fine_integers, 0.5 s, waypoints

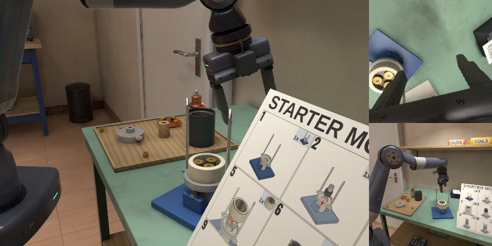R 641 -19 186, 28 6 -96, 90 34 28, 83. Camera 577 -656 394, -9 93 -35, 100 9 -1
64141,-1853,18616,16761,24058,3129,8261

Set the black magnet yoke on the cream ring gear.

59096,7875,16570,22572,19486,7560,8699
